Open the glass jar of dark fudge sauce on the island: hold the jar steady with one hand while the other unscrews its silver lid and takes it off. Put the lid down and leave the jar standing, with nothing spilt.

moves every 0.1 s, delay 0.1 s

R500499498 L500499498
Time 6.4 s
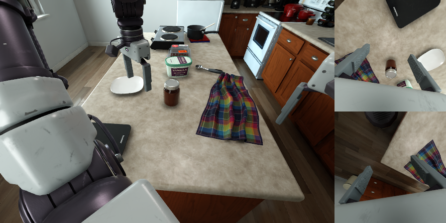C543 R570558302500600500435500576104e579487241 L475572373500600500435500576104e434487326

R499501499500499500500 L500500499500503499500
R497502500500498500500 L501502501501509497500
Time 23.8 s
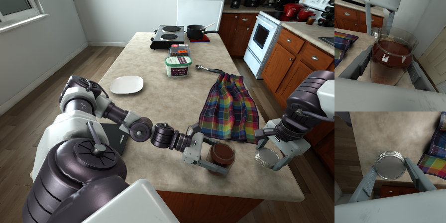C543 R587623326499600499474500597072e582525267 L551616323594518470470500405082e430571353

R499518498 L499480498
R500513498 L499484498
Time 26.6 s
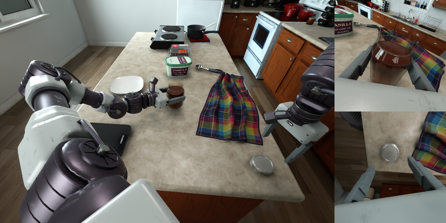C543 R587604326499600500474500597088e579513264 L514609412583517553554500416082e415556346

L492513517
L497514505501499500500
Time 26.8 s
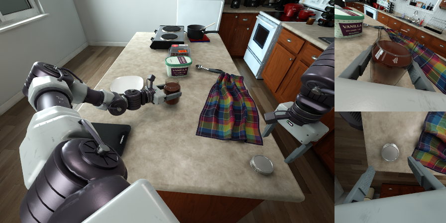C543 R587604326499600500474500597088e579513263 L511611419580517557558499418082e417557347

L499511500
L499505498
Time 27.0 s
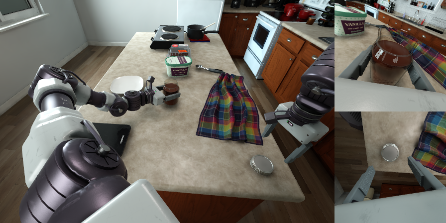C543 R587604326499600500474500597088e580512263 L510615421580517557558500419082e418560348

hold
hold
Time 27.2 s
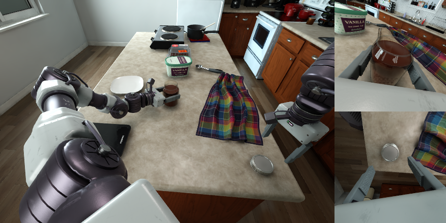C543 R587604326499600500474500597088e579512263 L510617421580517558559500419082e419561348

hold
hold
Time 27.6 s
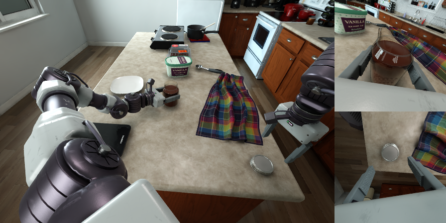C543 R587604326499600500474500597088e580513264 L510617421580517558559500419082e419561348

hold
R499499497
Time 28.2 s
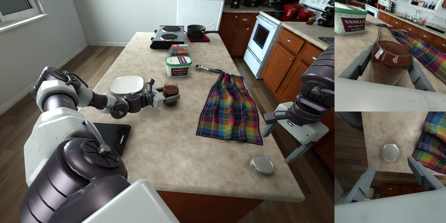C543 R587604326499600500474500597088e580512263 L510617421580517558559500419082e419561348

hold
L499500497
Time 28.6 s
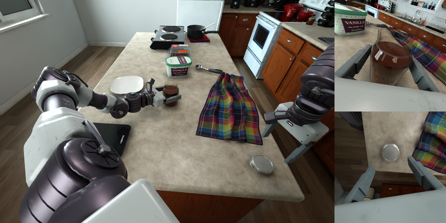C543 R587604326499600500474500597088e580513264 L510616422580517558559500419099e419561349

L485496488
L473493479
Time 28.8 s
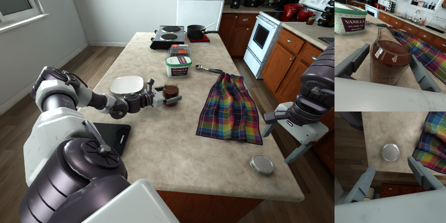C543 R587604326499600500474500597088e579513264 L509616421580517558559500419104e418560348

L464490472
L459483469
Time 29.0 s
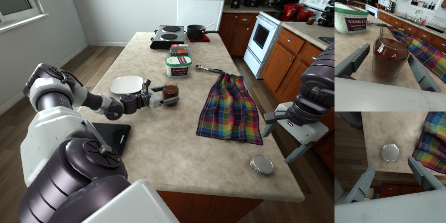C543 R587604326499600500474500597088e579513264 L504615417580517558559500419104e415557346

L461477470
L464471473
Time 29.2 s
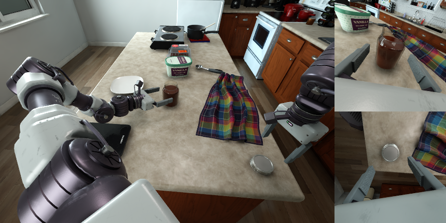C543 R587604326499600500474500597088e580513264 L496613411580517558559500419104e412551343

L468469475
L476473480
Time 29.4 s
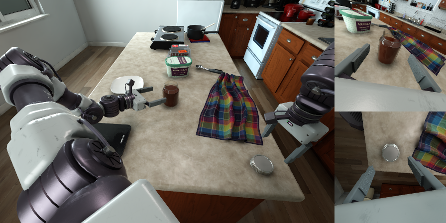C543 R587604326499600500474500597088e580513264 L488607406580517558559500419104e408543340

L484480487
L492489493
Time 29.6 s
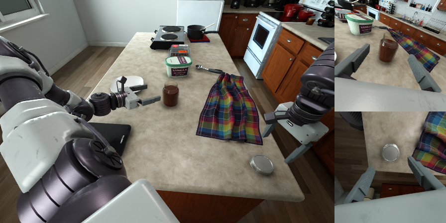C543 R587604326499600500474500597088e580513264 L483602402580517558559500419104e406536336

hold
hold
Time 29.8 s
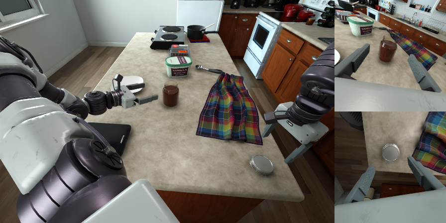C543 R587604326499600500474500597088e580513264 L481599401580517558559500419104e405534335

hold
R500499498
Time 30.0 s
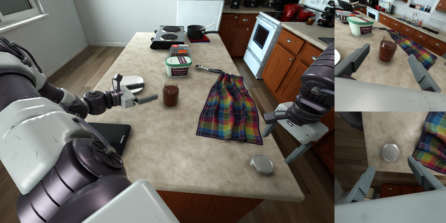C543 R587604326499600500474500597088e580513264 L481599401580517558559500419104e405533335

hold
hold
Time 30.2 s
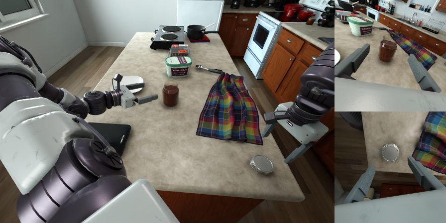C543 R587604326499600500474500597088e580513264 L481599400580517558559500419104e405533335

hold
hold
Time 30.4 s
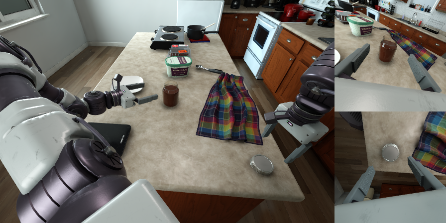C543 R587604326499600500474500597088e580513264 L481599401580517558559500419104e405534335

hold
hold
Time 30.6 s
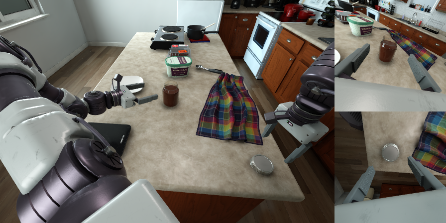C543 R587604326499600500474500597088e580513264 L481599401580517558559500419104e405534335

hold
hold
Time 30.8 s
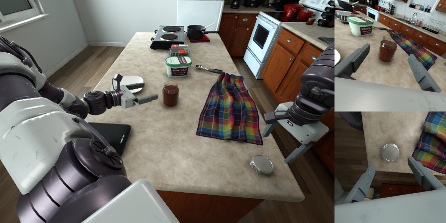C543 R587604326499600500474500597088e580513264 L481599401580517558559500419104e405534335

done
